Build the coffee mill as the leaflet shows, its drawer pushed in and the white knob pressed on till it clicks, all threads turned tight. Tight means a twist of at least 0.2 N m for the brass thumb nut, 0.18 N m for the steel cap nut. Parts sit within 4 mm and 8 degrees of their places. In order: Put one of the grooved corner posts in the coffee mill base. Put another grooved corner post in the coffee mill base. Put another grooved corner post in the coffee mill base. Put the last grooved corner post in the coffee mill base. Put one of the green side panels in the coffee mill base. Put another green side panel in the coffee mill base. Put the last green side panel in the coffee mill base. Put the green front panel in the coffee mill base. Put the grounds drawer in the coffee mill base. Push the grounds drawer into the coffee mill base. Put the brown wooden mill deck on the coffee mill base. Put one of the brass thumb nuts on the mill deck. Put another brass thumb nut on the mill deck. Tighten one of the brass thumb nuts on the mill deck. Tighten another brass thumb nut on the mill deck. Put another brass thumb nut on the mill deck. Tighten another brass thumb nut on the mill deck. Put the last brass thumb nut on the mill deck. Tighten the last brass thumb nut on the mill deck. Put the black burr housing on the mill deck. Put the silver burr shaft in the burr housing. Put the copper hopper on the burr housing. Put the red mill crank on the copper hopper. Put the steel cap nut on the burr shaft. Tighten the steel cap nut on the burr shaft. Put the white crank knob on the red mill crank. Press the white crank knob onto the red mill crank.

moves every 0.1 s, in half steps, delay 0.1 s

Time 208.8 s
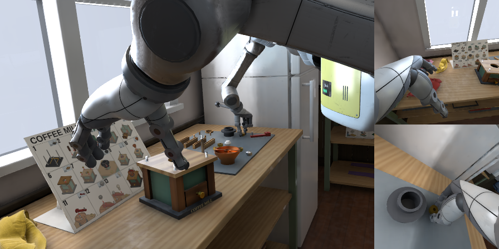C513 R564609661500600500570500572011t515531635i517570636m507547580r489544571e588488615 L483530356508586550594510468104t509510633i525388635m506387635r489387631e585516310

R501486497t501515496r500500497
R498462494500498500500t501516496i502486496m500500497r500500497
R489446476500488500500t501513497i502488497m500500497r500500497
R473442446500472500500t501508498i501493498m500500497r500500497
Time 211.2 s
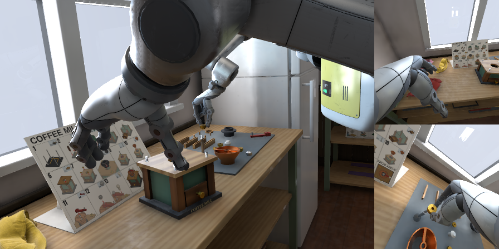C513 R511571567500600500420500561007t516534634i517566636m507548567r489547560e578477611 L483530356508586550594510468104t509510633i525388635m506387635r489387631e585516310

R454488406498452501500e431496472
R453486404498450501500
R452486402498450501500
R454488403498452501500
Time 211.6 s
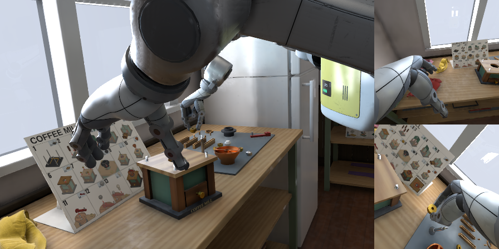C513 R500568546500600501404500528007t516534634i517566636m507548567r489547560e564476605 L483530356508586550594510468104t509510633i525388635m506387635r489387631e585516310

R454488406497452499500
R454490406497452499500
R463502423498462501500e444506463
R478520457498478501500e461510473
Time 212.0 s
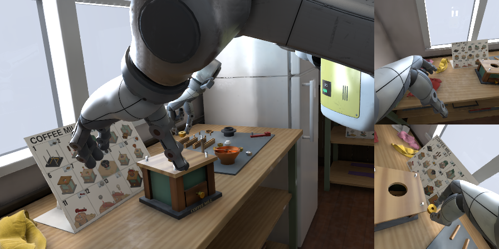C513 R490566525501600501400501492007t516534634i517566636m507548567r489547560e550476597 L483530356508586550594510468104t509510633i525388635m506387635r489387631e585516310

R492524484
R500512500497498502500
R502502503t501511497i501488496
Rt501506499i501493498
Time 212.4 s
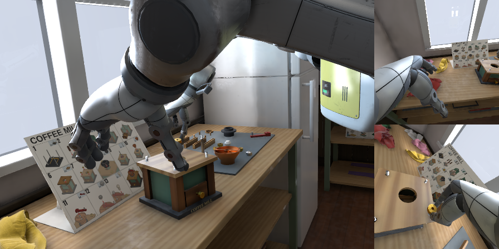C513 R487570518500600500402500481007t516534634i517566636m507548567r489547560e544478594 L483530356508586551594510468104t509510633i525388635m506387635r489387631e585516310

Rt501505499i501494498m500500501r500499501
Rm500500502
Rr500499502
R503498505m500500502
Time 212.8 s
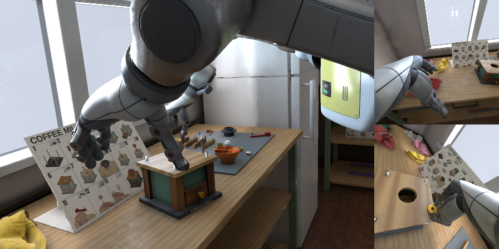C513 R487570518500600500402500481008t516533634i517567635m507548568r489546561e545478594 L483530356508586551594510468104t509510633i525388635m506387635r489387631e585516310

hold
R502500503
R501500502
hold
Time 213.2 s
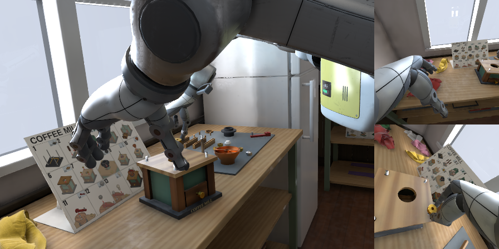C513 R487570519500600500402500481008t516533634i517567635m507548570r489546562e545478594 L483530356508586551594510468104t509510633i525388635m506387635r489387631e585516310

R502498503499500498500
R501502512487500494500
R499504520477500494500
R499502517481500496500t501507498
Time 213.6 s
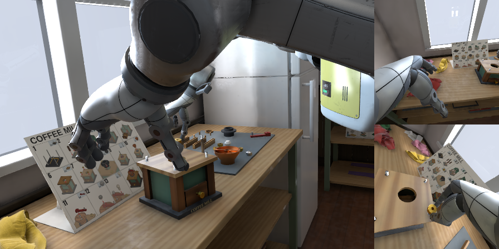C513 R487570519502600496402501481008t516533634i517567635m507548570r489546562e546479595 L483530356508586551594510468104t509510633i525388635m506387635r489387631e585516310

Rt501509498i501492498m500500499r500500499
R501502502t501506498i501494498
R502504499m500500501
Rm500500501r500500501
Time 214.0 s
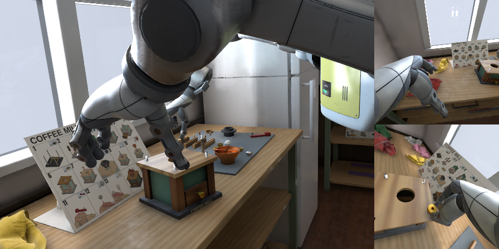C513 R487571521504599488402501481007t516534634i517567635m507548569r489546562e550480598 L483530356508586550594510468104t509510633i525388635m506387635r489387631e585516310

Ri501494499
hold
hold
R503496501498500504500
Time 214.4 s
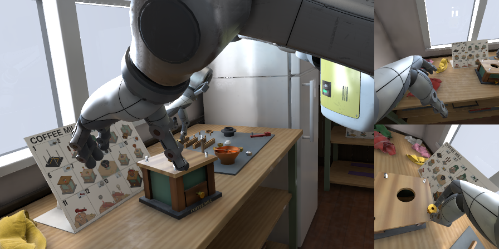C513 R487572521504599488402501481008t516534634i517567636m507548570r489546562e550480598 L483530356508586551594510468104t509510633i525388635m506387635r489387631e585516310

R504496502497500507500
R504500502
R504502502
R503502501
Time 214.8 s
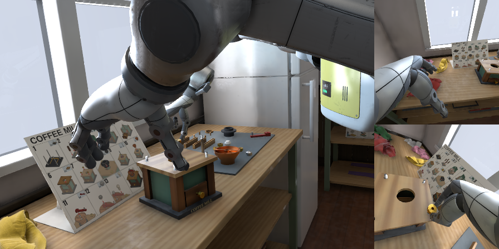C513 R487571521501599487402498481008t516534634i517567636m507548570r489546563e551481599 L483530356508586551594510468104t509510633i525388635m506387635r489387631e585516310

hold
hold
hold
R501498502499500503500
R503500501496500505500
